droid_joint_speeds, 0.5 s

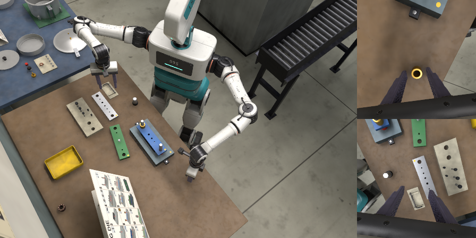R joints 111 73 -87 126 -71 104 25, 330 -300 182, 0 0 -100, 52 -85 0, 67. L joints 100 41 -112 76 -79 77 -58, 552 294 28, 0 0 -100, -100 0 0, 53. Torso joints 354. Base. Camera 1100 339 1453, -50 -14 -86, -39 92 7

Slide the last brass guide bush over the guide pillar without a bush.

[0.00, 0.00, 0.00, 0.00, 0.00, 0.00, 0.00, 0.48, -0.03, 0.00, 0.00, -0.01, -0.01, -0.03, -0.01, 0.87, 0.000, 0.000, 0.000, 0.000]
